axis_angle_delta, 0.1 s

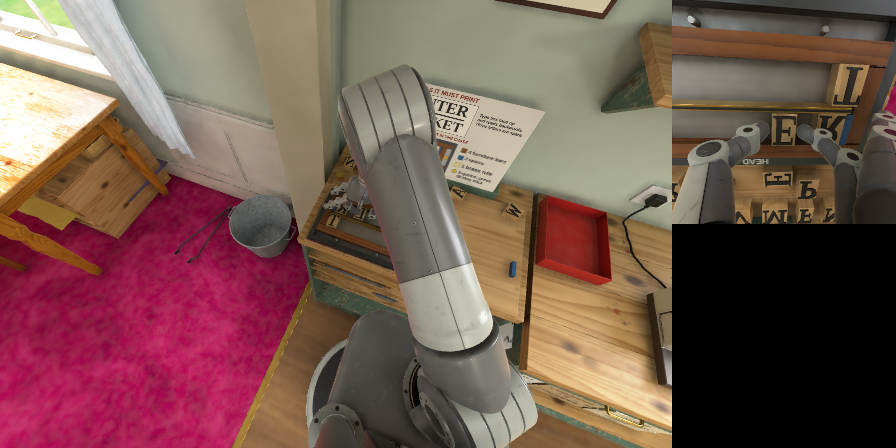R 523 284 46, 0 5 -100, 3 100 5, 36, tips 0 -32 176, 30 116 164, 0 28 177, -30 115 164. Base. Camera 2 180 878, 46 17 -87, 35 -94 0

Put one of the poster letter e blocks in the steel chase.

position: 0.0 0.1 0.0; rotation: 0.91 -0.42 0.00 0.7; gripper: 4.1; thumb: 0.0 0.0 0.0; index: 0.0 0.0 0.0; middle: 0.0 0.5 0.1; ring: 0.0 0.0 0.0
base: 0.0 0.0 0.0
